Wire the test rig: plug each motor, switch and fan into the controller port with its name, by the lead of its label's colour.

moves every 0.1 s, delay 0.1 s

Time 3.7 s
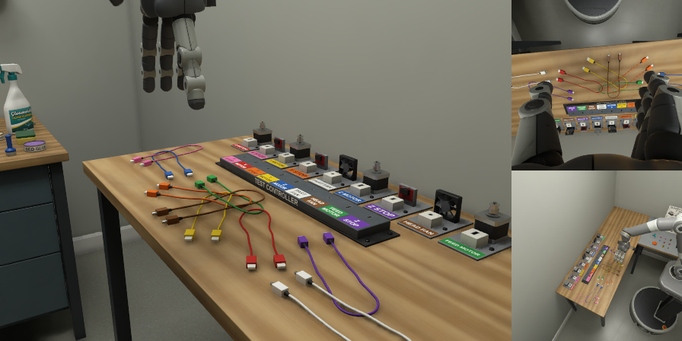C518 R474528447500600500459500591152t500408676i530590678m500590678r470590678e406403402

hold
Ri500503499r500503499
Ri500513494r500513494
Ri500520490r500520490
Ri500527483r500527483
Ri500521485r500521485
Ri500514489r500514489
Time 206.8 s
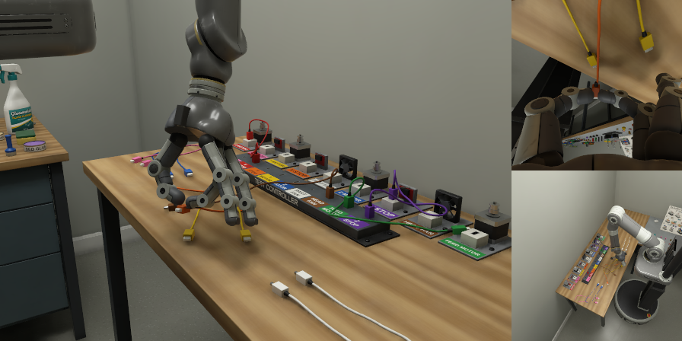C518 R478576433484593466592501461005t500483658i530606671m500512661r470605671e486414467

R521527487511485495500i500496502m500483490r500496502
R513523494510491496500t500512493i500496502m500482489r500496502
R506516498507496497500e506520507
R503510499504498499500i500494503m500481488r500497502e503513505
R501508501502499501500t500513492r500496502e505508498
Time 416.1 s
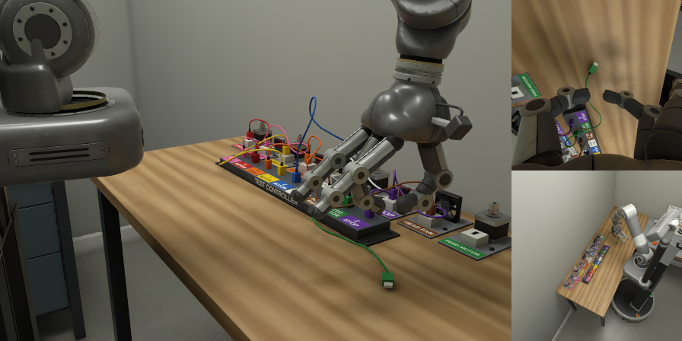C518 R551566407487599495406486469020t500477658i530625657m500520660r470624657e494427431

R500501500501493501500
R500501500501485503500
R501503500501476505500
R502505501501470507500
R502505500501466508500
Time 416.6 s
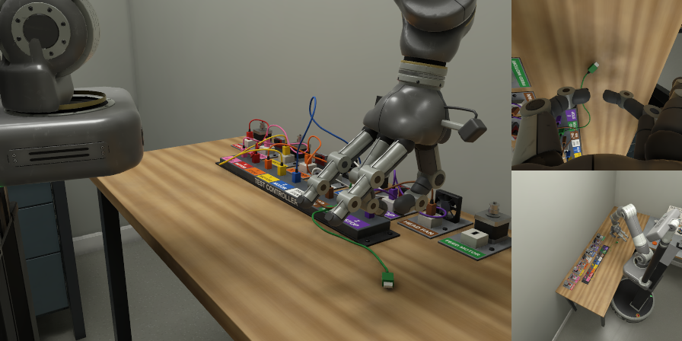C518 R551567407483598492419482444020t500477658i530625657m500520660r470624657e495428431

R501506500500464509500
R501505500499463508500
R501505501498463507500
R500505501498463507500
R500505500498464506500e500501503
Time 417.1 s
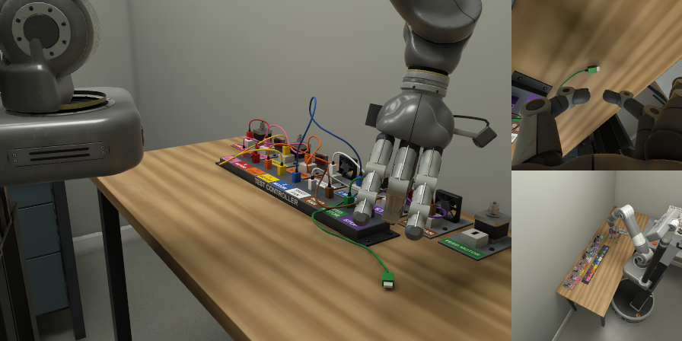C518 R552570407478595477477472407020t500477658i530625657m500520660r470624657e499432432

R501505500498463505500
R500504499498463505500
R499503499498463506500
R499503499498464506500
R500503499499464506500
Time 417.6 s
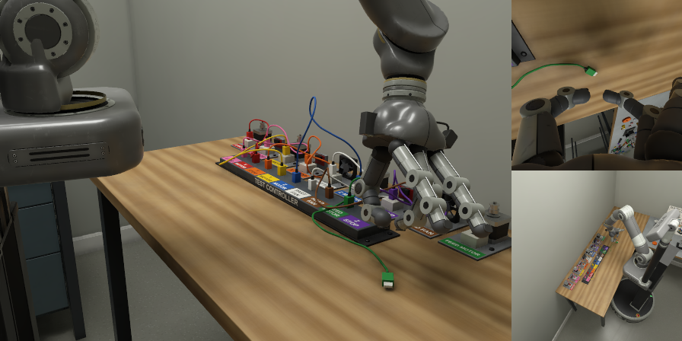C518 R552572406492592461553470420020t500477658i530625657m500520660r470624657e497431435

R500503499499463506500
R499503498498463507500
R499502498497464508500
R500501498497464508500
R500501498497465508500
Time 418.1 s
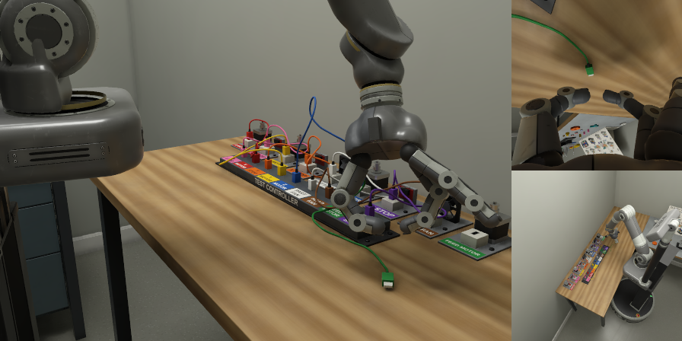C518 R553573405507590457593478470020t500477658i530625657m500520660r470624657e494428435

R499501497496468508500e496496497
R500501498495472507500
R500501499496478505500
R500501500497484503500
R499501499498490502500
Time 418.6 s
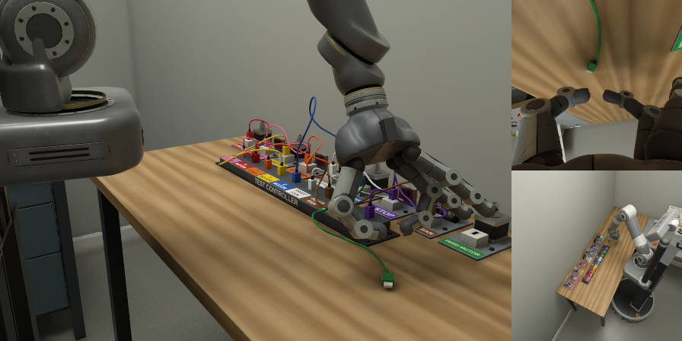C518 R553574405519589457597491523020t500477658i530625657m500520660r470624657e492426435

R500501499499494501500
hold
hold
hold
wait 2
R499501502494512498500
